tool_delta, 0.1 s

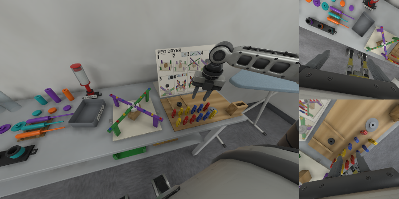R 242 336 353, 0 100 0, 94 0 -35, 40. L -371 51 188, 0 100 0, 91 0 41, 110. Base. Head -24 45. Camera 475, 0 71 71, 100 0 0

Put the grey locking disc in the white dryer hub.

R526546501500500497500 B500500500
